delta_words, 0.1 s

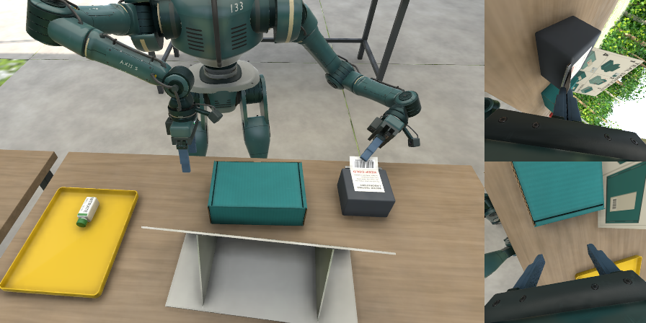R -156 598 586, -1 98 -21, -4 -21 -98, 82. L 327 637 616, -67 38 -64, -4 -88 -47, 0. Base. Camera 731, -2 72 69, 100 3 0

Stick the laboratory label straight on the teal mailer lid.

L up 6 near 2 close 1 B500500500
